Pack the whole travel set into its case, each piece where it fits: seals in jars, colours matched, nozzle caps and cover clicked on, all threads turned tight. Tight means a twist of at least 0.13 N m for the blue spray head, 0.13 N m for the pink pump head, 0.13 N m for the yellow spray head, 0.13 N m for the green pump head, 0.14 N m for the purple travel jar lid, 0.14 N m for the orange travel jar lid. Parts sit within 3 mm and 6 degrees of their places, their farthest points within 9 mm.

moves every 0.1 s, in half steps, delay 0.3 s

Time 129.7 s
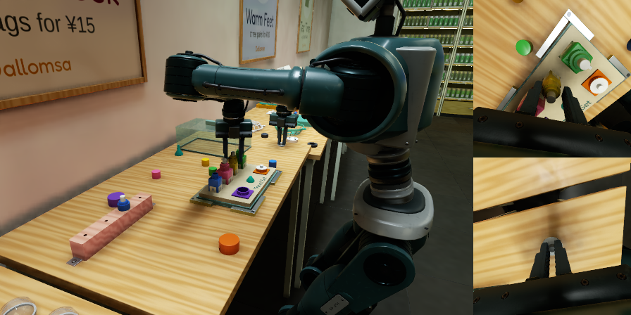C522 R553609563500600500593500462010e623529562 L500592476501600501599499517035e477521406

L500500500500406500500
L500500500500406500500
L500500500500406500500
L500500500500408500500
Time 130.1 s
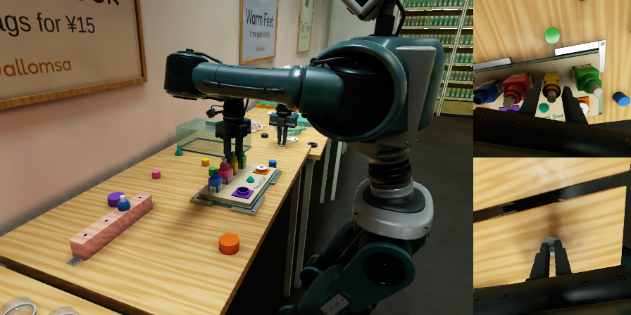C522 R553609563500600500593500462010e623528562 L500592476501600500564499577035e477520406

L500500500501406502500e501496502
L500500500501412502500
L501500502500446500500
hold
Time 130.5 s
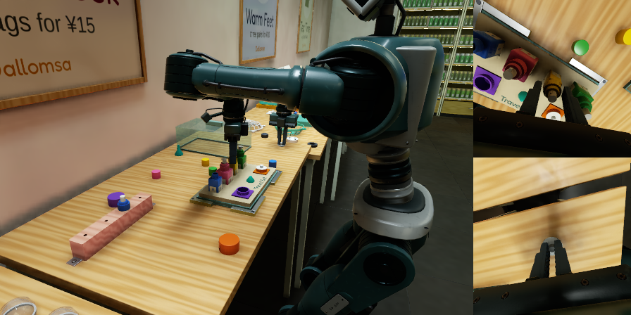C522 R553609563500600500593500462010e623528562 L500592476501600500497500600035e477520406

hold
L500500500502500499488
hold
hold
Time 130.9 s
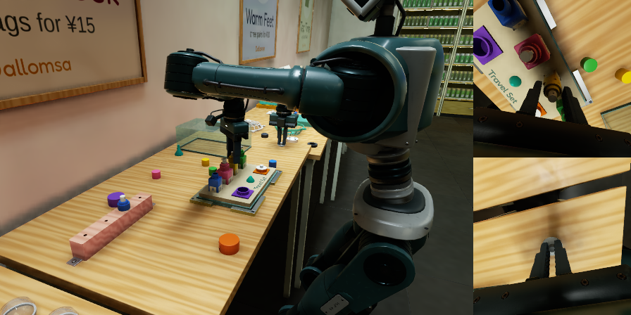C522 R553609563500600500593500462010e623529562 L500592476501600500456500590035e477519407

hold
hold
hold
hold
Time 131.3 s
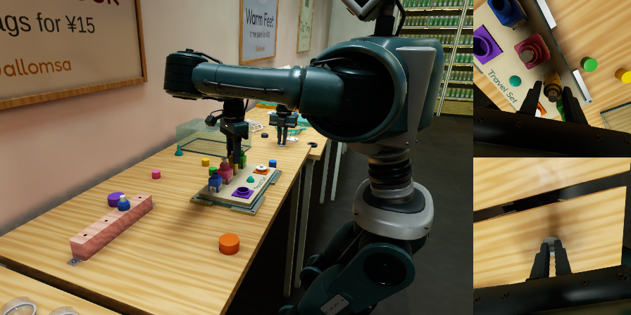C522 R553609563500600500593500462010e623529562 L500592476501600501456500590035e477520406

hold
L500502500498506501500
L500502500498538501495
L500504500500570500500
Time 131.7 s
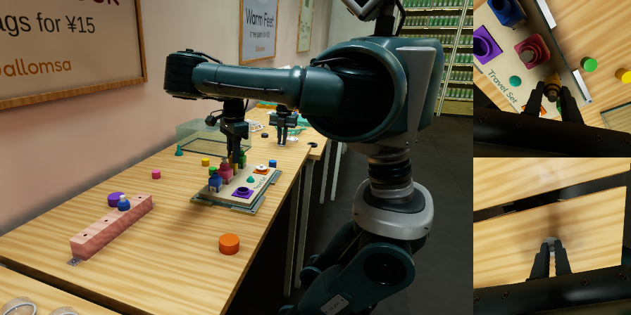C522 R553609563500600500593500462010e623529562 L500592476501600501456500590027e477520406

L500504500500584500500
L500504500500588500500e500498500
L500504500500590500500
L501504502500588500500
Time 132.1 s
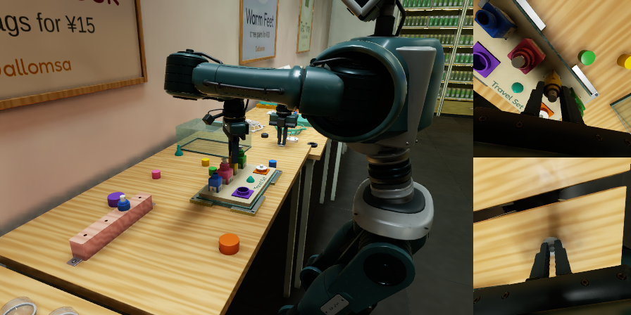C522 R553609563500600500593500462010e623529562 L500592476501600501483500599027e477520406

L499504503500586500500
L499504503500586500500
L501504502500580500500
L501504502502576499500
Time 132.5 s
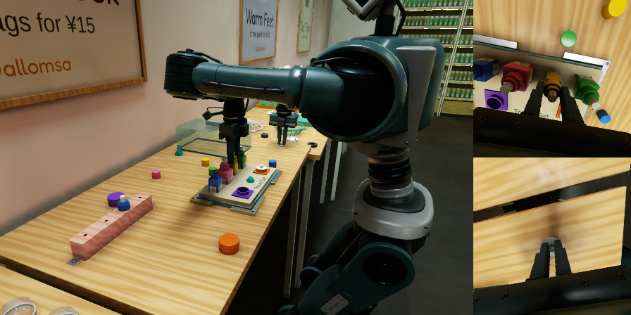C522 R553609563500600500593500462010e623528562 L500592475501600500548499588027e477520406

L502504504502572499500
L502504504502572499500
L502504504499572498500
L503504501499570498500
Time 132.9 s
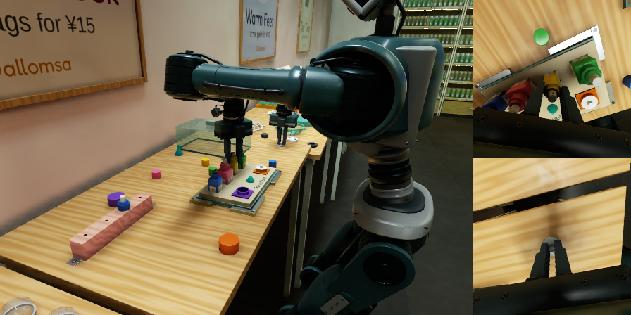C522 R553609563500600500593500462010e623528562 L500592475501600500589499545027e477520406

L503504501500544500500
L503502501500516500500
hold
hold
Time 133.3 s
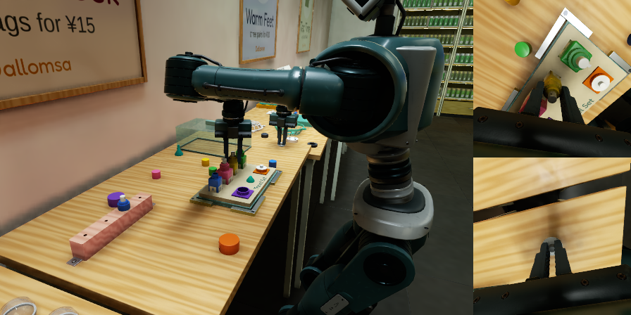C522 R553609563500600500593500462010e623528562 L500593476501600500600499495028e477521406

R499480498 L503502501502502499510
R497458490 L503500501502500499500
R485454460 L503480501500484500500
R473464430500500500497 L500458500500464500523
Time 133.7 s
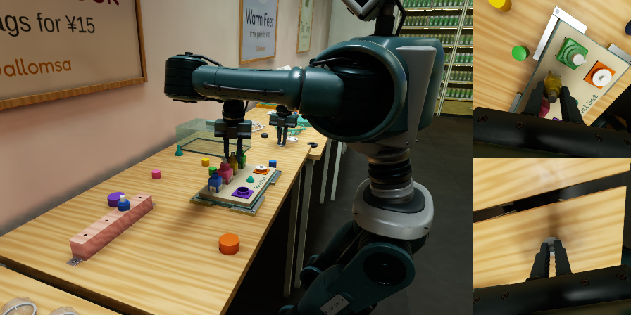C522 R553609563500600500593500462010e623528562 L500593476501600500599499489027e477521406

R467476411 L492436493500442500500e499458482
R464484406e446496509 L478432480500428500500e498454471
R465488403e436494508 L457454459500420500500e493470445
R465488403 L439482442502418499500e491486430
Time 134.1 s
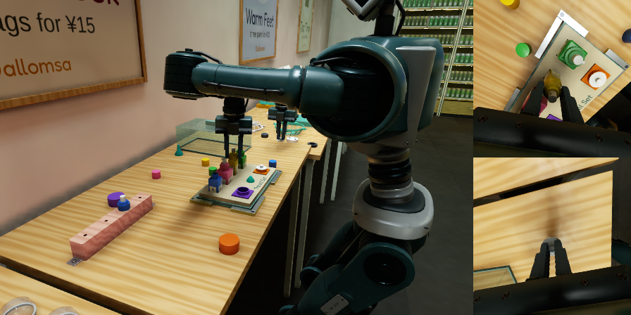C522 R550600555500600500593500462010e622527563 L500588476500600501600500502033e477519405

R465490403 L431496433500418500500
R462488402 L430498431500416500500
R465490403 L431500433500416500500
R465488403 L431500433499418503500
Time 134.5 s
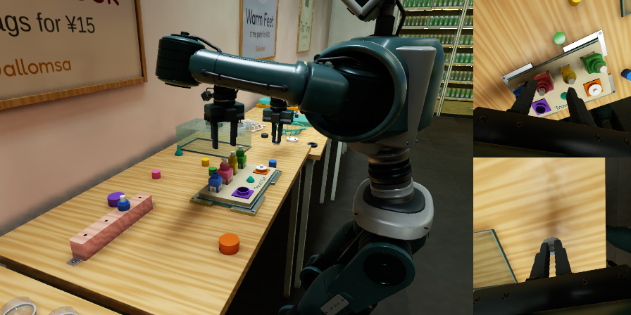C522 R542597534500600500593500462010e608527564 L492578468500600501582499557050e476512395

R465488403499500498500e402498476 L431500433499418503500
R465490403e399496466 L431498433500416500500
R463488404e402496458 L430498434500416500500
R465488403 L431500433499418503500
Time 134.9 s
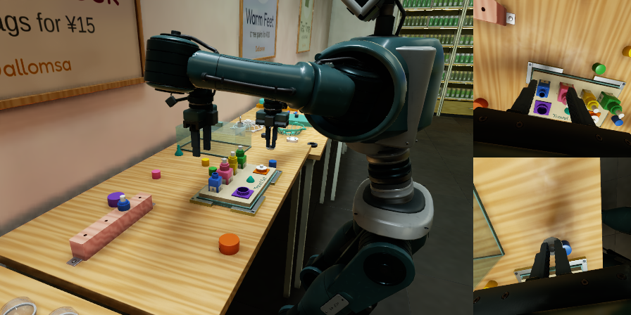C522 R534595512500600500593500462010e588528562 L476578452500600501531499595050e476512378

R465488403 L431500433499416503500e514498454
R465490403 L431498433500416500500e513498461
R465488403 L431498433500416500500e511502466
R465488403 L431500433501418502500e510504472
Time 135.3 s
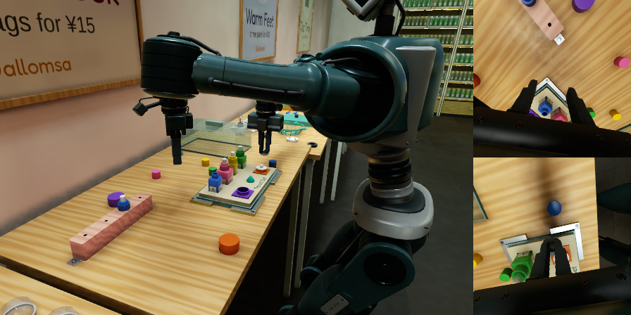C522 R526592491501600500593499462010e566527552 L461577438500600500468500595050e478513365

R465488403 L432502434499420503500
R466490405 L437506439498422501500
R466490405 L453524455500430500500
R466494409 L471540472501444502500
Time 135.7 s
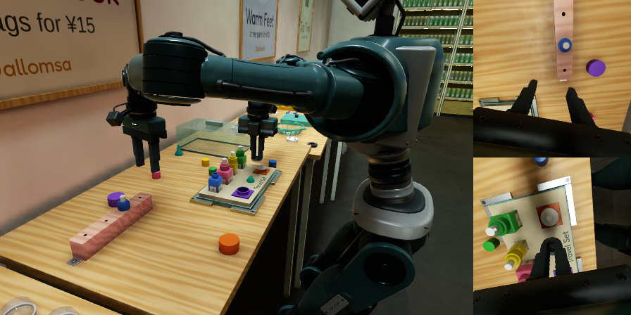C522 R518590469501600500593499462010e547527536 L445577423500600500417500556050e481513357

R474514428 L488538486499466503500
R483534452 L497526495498484501500
R490536478 L501520502500494500500
R497528495 L501518502
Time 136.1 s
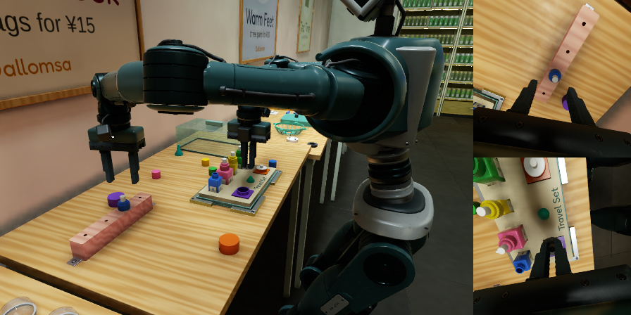C522 R510588448501600500593499462010e536527517 L435582412501600500400501507050e481516355

R500524500 L500512500
R500518500
R500510500
hold
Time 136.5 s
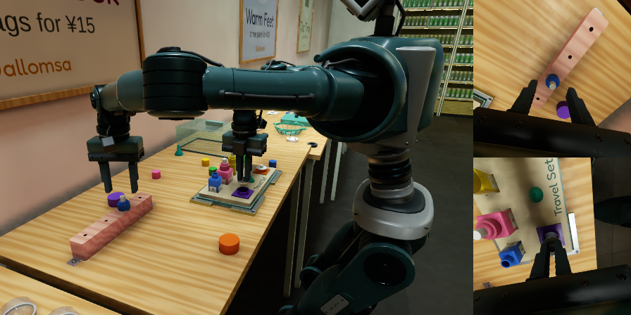C522 R508595442501600500593499462010e533531511 L434587412500600500400500499050e481518355

hold
hold
R496508502 L498512505500500500490
R495516503 L498526508
R496520502 L497534504
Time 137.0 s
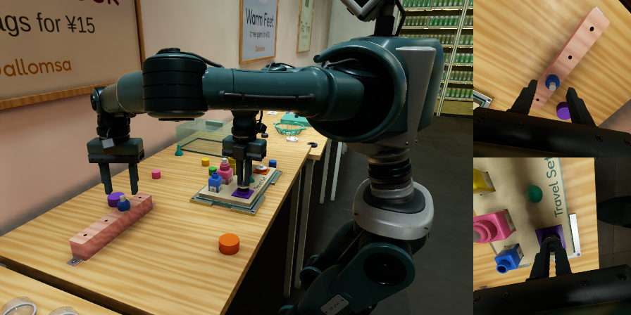C522 R508597442501600500593499462010e533532510 L434588412500600500400500499050e481518355

R500518500 L500534500
R500518500 L500532500
R500522500 L500528500500500500482
R500528500 L500516500
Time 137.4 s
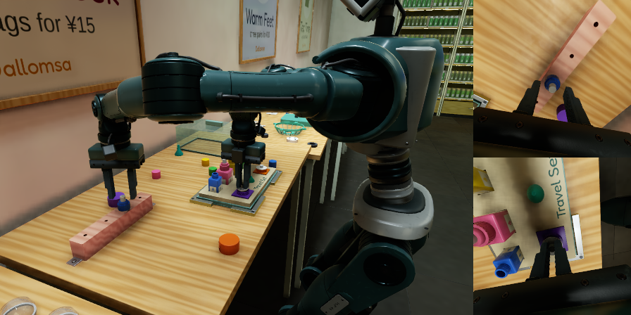C522 R507600442501600500593499462010e534534510 L434592413500600500400500499040e480520357

R500534500
R500536500 L497504499
hold
L497504499500500500494
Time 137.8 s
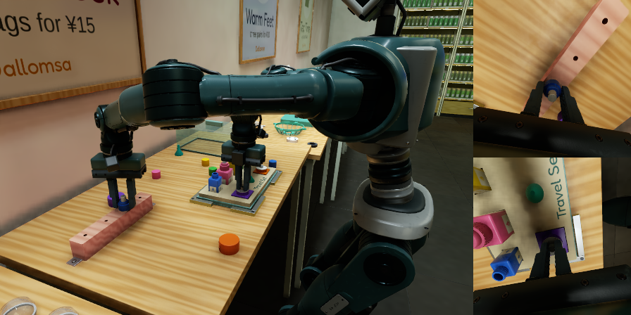C522 R507601442501600500593500462010e534534510 L434598413500600500400500499028e480522358

hold
hold
R501518502 L497480499500480500500e500486500
R501504502499502498510 L498454501500458500500e505474493
R501502502 L506428506500438500500e507464492
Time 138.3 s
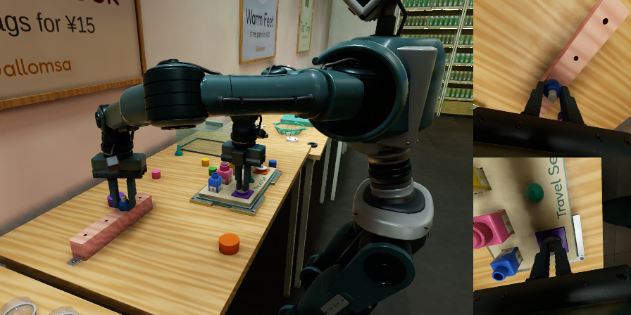C522 R507601442500600500593500462010e534535510 L434598413500600500400500499027e480522358

R501498502 L518418513498424501500
R499480503 L546436530498418501500
R504460507500500500531 L571460546501414502500
R515456533 L583474552501414502500
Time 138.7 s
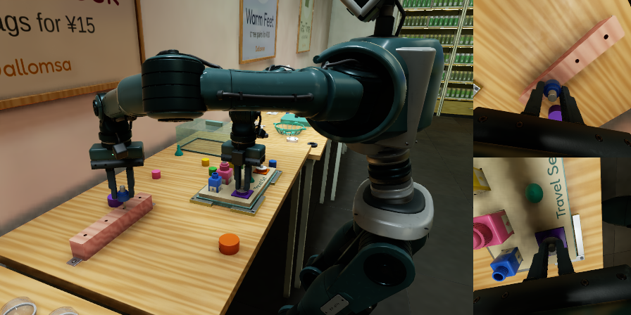C522 R507601442501600499592499462020e534535511 L434589413500600500404500470027e481517356

R527466563 L584478554500412500500
R535480581 L585480556500412500500e496474523
R540494590 L585478556500412500500
R541500592 L584478554500412500500
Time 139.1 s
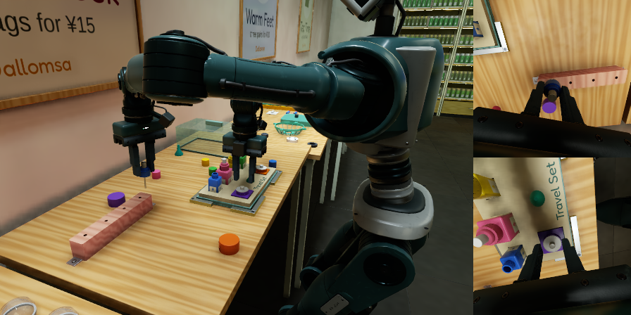C522 R509594445501600500592499462038e535531514 L448578422500600500441500420027e481512356

R540502590 L583480552502412499500
R539500593 L584480554503412501500e495472541
R541500592 L582484553503414501500e497466549
R541500592 L565506544502424499500
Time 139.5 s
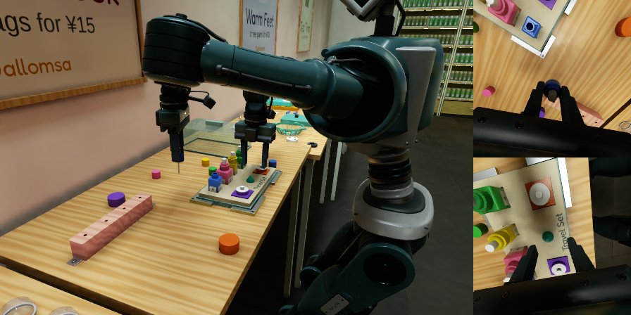C522 R517591464501600499592499462051e545528533 L467573434501600499503499400027e480506362

R541502592 L545530528502438499500
R539504588 L521534514502458499500
R536508583 L507528505500478500500
R527524563501500502500 L501524502
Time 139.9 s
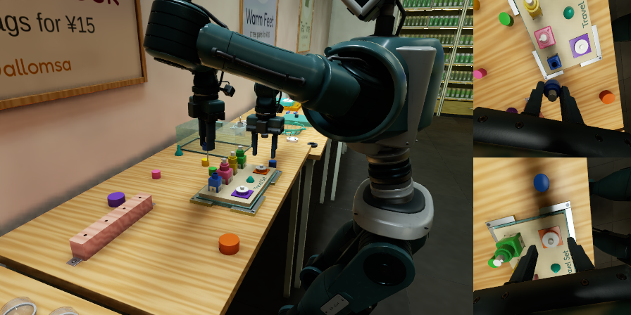C522 R527591484500600499592499462051e561527549 L484571445501600501561500420027e480500371

R516540537 L500520500500498500500
R507538517 L499512498
R503528505 L499504498
R500522500e495500498
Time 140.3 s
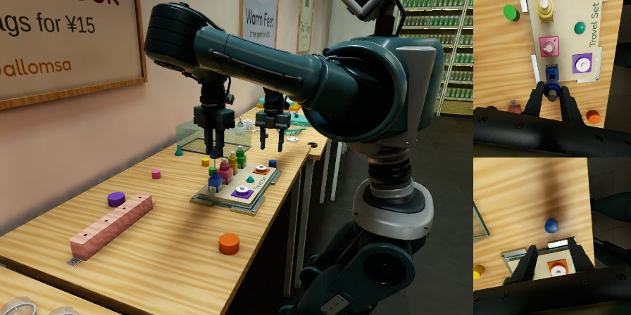C522 R534594501500600499592500462051e580528559 L488577447502600501576499434027e478502375

R499518498e495502498
R497510499
hold
R500500500
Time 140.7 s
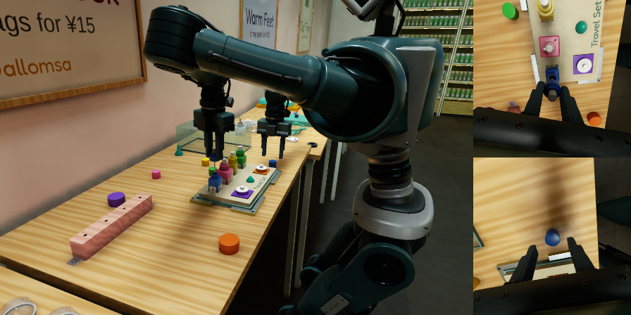C522 R536601504500600499592500462051e582530560 L488579447502600501576499435027e478503375

hold
R501502502500500500490 L500502500500498500500
R505514504 L502512499500490500500
R508526507 L503522496500482500500
R506530506 L501526497500478500500
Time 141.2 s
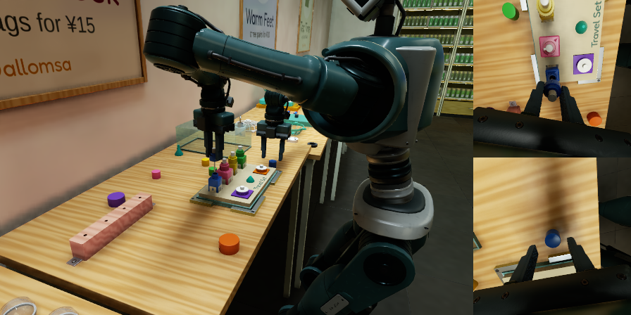C522 R535602503500600499592500462051e582531560 L487579447502600501576499435027e478503375

R502528504500500500481 L500528500500478500500
R500518500 L501530502500478500500
L500528500500480500500
L500526500500480500500e498506508
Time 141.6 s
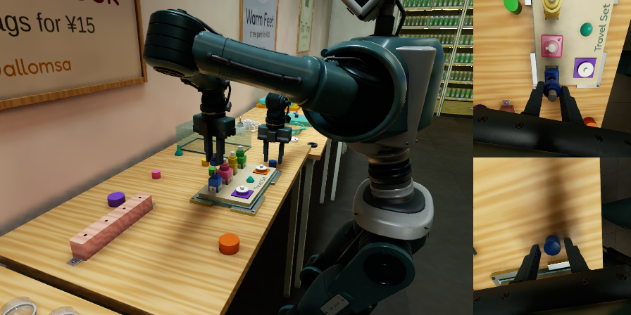C522 R537607505500600499592500462041e583533560 L488583446502600501583499444027e478504375

L501522502e499502510
R500502500500500500494 L501514502500536500500e498504505
L502506499502584499500e499508498
L500508500502606499500
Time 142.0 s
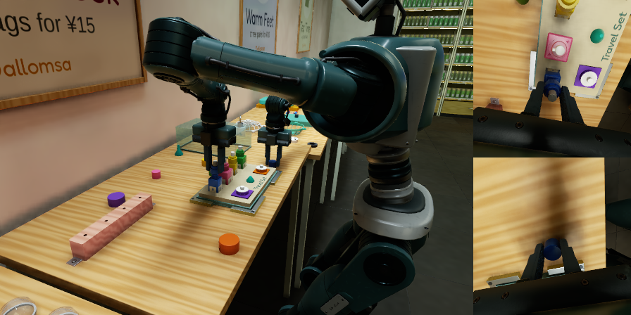C522 R537609505500600500592500462027e583534560 L488589447502600501591499458027e477507377

L502506499500612500500
L502506499500612500500
L502508499500612500500
L502508499500612500500e499504503
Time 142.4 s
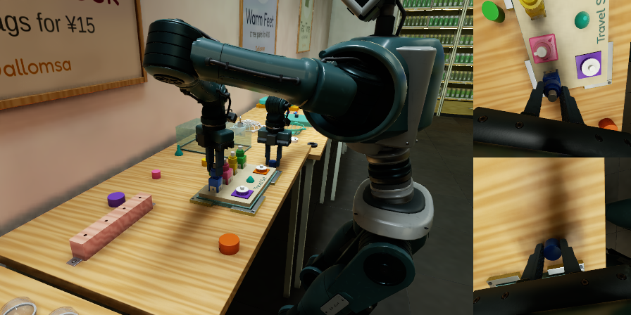C522 R537609505500600500592500462027e583534560 L488590447502600502560500420027e477508377

L502508499500612500500e499502498
L500508500500612500500e498506496
L499508498502614499500e499508494
L501508497502612499500
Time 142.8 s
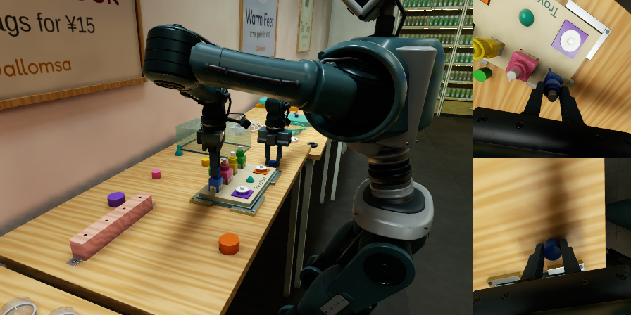C522 R537609505500600500592500462027e583534560 L488590447501600501481502402027e476509377

L502506499500610500500
L502508499500612500500
L501508497500612500500
L501506497500612500500e499506498
